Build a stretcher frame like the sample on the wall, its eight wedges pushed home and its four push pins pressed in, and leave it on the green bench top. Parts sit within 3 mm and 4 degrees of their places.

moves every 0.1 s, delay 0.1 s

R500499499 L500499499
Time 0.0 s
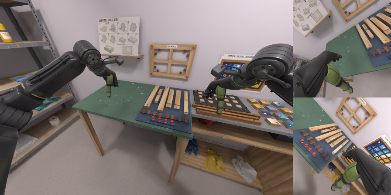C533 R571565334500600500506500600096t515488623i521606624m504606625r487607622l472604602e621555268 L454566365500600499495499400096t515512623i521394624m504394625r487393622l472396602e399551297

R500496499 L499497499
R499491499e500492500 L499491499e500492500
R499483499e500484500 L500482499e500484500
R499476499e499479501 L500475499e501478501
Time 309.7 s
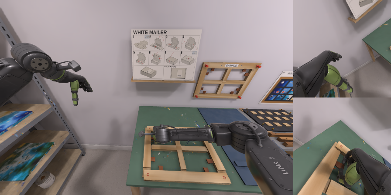C533 R514648349499600504503496600009t518530607i518562608m507545562r490542556l478542551e584576299 L422567349500600500495500400096t515512623i521394624m504394625r487393622l472396602e377556274

hold
hold
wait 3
R499500499
R497500500
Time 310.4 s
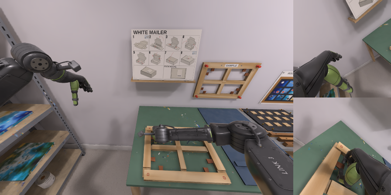C533 R514648349499600504503496600009t518530607i518562608m507545562r490542556l478542551e584576299 L422567349500600500495500400096t515512623i521394624m504394625r487393622l472396602e377556274

R496499500
R496499499
R496499499500499500500
R496499499
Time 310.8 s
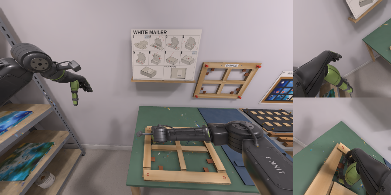C533 R512648349499600504503496600009t518530607i518562608m507545562r490542556l478542551e582577299 L422567349500600500495500400096t515512623i521394624m504394625r487393622l472396602e377556274

hold
R500499499
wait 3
Rt500504498i501496498
Rt499500500i500499500
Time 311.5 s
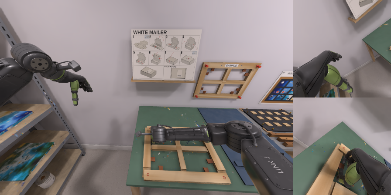C533 R511648349499600504502496600009t518530607i518562608m507545562r490542556l478542551e581577300 L422567349500600500495500400096t515512623i521394624m504394625r487393622l472396602e377556274

Rt500498500i500502500
Rt500497500i500503500
hold
Rt500499500i499502500m500499505r500500503l500498504
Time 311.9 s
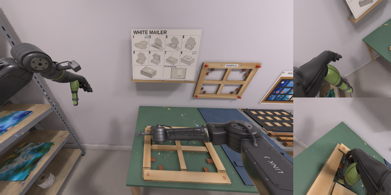C533 R511648349499600504502496600011t518528607i519564608m507545562r490542556l478542551e581577300 L422567349500600500495500400096t515512623i521394624m504394625r487393622l472396602e377556274

Rt500501500m500498507r500499504l500499503
Rm500499508r500498507l501498506
R501496499i500500499m500500506l500500503
R501490499m500500505r500500504l500500503
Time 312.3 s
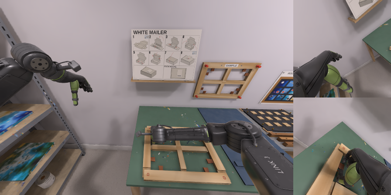C533 R511648349499600504502496600012t518528607i518566608m507543569r490541560l478540555e581577300 L422567349500600500495500400096t515512623i521394624m504394625r487393622l472396602e377556274

R501486499r500500502l500500502
R500487499r500500502
R500490499t499500499
Rr500500501l500500501
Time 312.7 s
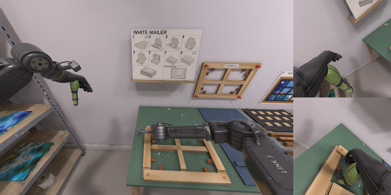C533 R511644349499600504502496600011t518528607i518566607m507543574r490540565l478540558e582575300 L422567349500600500495500400096t515512623i521394624m504394625r487393622l472396602e377556274

Rr500500501
Rl501499501
R501499499
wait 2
R501494499
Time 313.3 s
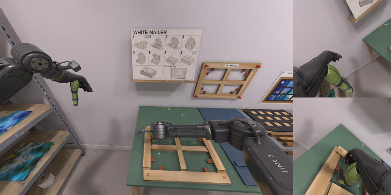C533 R511642349499600504502496600011t517528606i518566607m507543574r490540566l479539559e582574300 L422567349500600500495500400096t515512623i521394624m504394625r487393622l472396602e377556274

R501490499
R501488499
R501490499
R501494500
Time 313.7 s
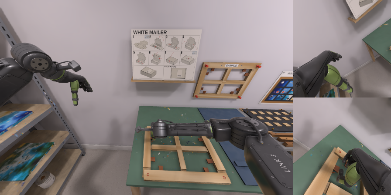C533 R511639349499600504502496600011t517528606i518566607m507543574r490540566l479539559e583573300 L422567349500600500495500400096t515512623i521394624m504394625r487393622l472396602e377556274

hold
R501499499
hold
Ri500501501
Rt513506503i499509505m499500506r500500501
Rt535523500i499534510m498510531r499500517l500499504
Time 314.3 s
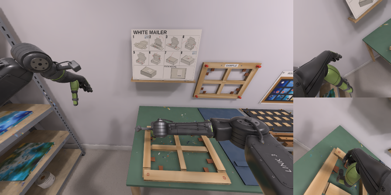C533 R511638349499600504502496600011t517528606i518566608m507543574r490540566l479539559e583572300 L422567349500600500495500400096t515512623i521394624m504394625r487393622l472396602e377556274

Rt546541489i502558501m497553551r496527548l496507529
Rt536554475i506561488m498597529r492578546l487540544
Rt509555467i508540483m500598495r493598516l478575525
Rt490540474i508520485r496577485l483575498
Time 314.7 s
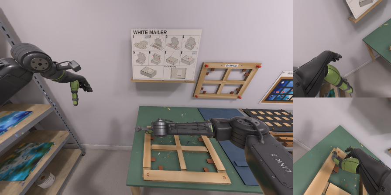C533 R511638349499600504502496600033t569574593i520630608m503615625r485588621l469557600e583572300 L422567349500600500495500400096t515512623i521394624m504394625r487393622l472396602e377556274

Rt487520487i504506494m501513491r500526487l494537490
Rt496500501i499493507m500493506r501504496l500510492
Rt498486510i491461526m499455520r501480511l501493504
Rt490471514i491428528m500413501r504432510l507462511
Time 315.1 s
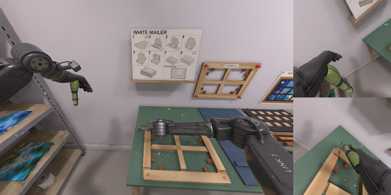C533 R511638349499600504502496600022t559602575i524636604m504642612r483636605l459614593e583572300 L422567349500600500495500400096t515512623i521394624m504394625r487393622l472396602e377556274

Rt478460510i495423516m502409464r506408476l516429492
Rt467455496i500444501m503442454r506428452l516435468
Rt474467493i501474496m502482468r503470457l519467460
Rt485484495i500491498l507494474
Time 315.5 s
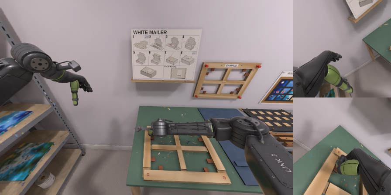C533 R511638349499600504502496600000t532556585i517554626m506544583r489541579l476541578e583572300 L422567349500600500495500400096t515512623i521394624m504394625r487393622l472396602e377556274

Rt495495498i500495498m500499494r500499493l501500491
R501497499t497498499i500497499m500500495r500500495l500500495
R505491497t498498499
R511485494i500501500e511489497
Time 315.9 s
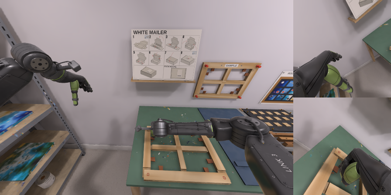C533 R511637349499600504502496600000t522545581i517547624m506543575r490540567l478539561e583572300 L422567349500600500495500400096t515512623i521394624m504394625r487393622l472396602e377556274

R525488487500501499500e521488492
R538495480e534492484
R545499477i500502501e541497477
R547499476i500502501e541496473
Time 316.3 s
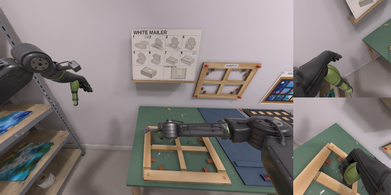C533 R523634342500600504503496600000t521544580i518546624m506544574r490540567l478539560e593568296 L423567349500600500495500400096t515512623i521394624m504394625r487393622l472396602e377556274

R546499476499501500500
R546499477
R546499477
R546499476499500499500
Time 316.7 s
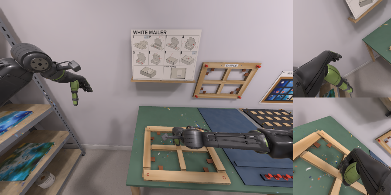C533 R543634332499600503504497600000t521544580i518548625m506544574r490540567l478539560e610567282 L422567350500600500495500400096t515512623i521394624m504394625r487393622l472396602e377556274

R547500476499501499500e531494456
R547499476e529493451
R546499476499501500500e525495448
R545500477e521497446
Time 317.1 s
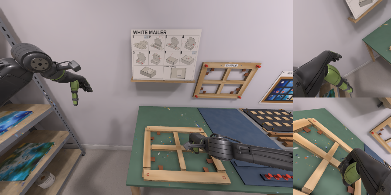C533 R563634322500600503505497600000t521544580i518548625m506544574r490540567l478539560e625564262 L422567350500600500495500400096t515512623i521394624m504394625r487393622l472396602e377556275

R541503479e515498450
R534506482
R520511489
R507515496
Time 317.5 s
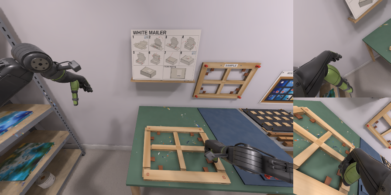C533 R579636314500600502505498600000t521544580i518548625m506544574r490540567l478539560e632564241 L422567350500600500495500400096t515512623i521394624m504394625r487393622l472396602e377556275

R501511499
hold
hold
hold
